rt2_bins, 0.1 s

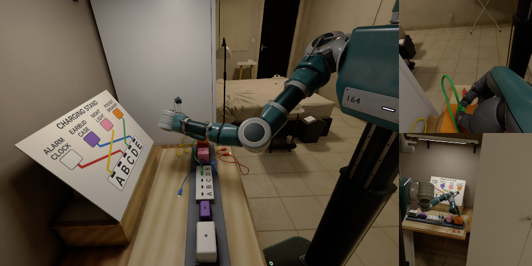R 402 -429 139, -31 -62 -72, -89 46 -1, 0, tips 15 38 124, 17 55 125, 7 45 62, -10 43 56, -22 42 51. Base. Camera 628 282 556, -25 -84 -49, -95 31 -5

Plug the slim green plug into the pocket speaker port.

0 128 128 127 127 130 126 255 128 128 128 128 128 128 128 128 128 128 128 128 128 128 128 128 128 128
